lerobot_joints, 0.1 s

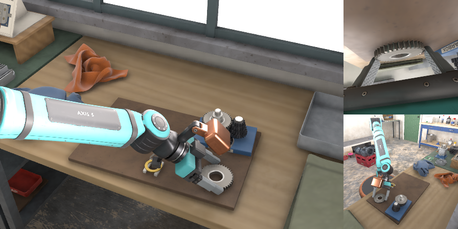R joints 36 -11 134 -64 28 84, 456 -406 828, 26 -71 -65, 94 34 0, 91. Camera -295 -567 1642, 73 27 -63, 35 -94 -1
{"j1.pos": 36.2, "j2.pos": -11.1, "j3.pos": 133.7, "j4.pos": -63.7, "j5.pos": 28.3, "j6.pos": 84.5, "grip.pos": 83}

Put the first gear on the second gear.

{"j1.pos": 35.6, "j2.pos": -12.1, "j3.pos": 131.5, "j4.pos": -58.9, "j5.pos": 30.2, "j6.pos": 79.3, "grip.pos": 73}
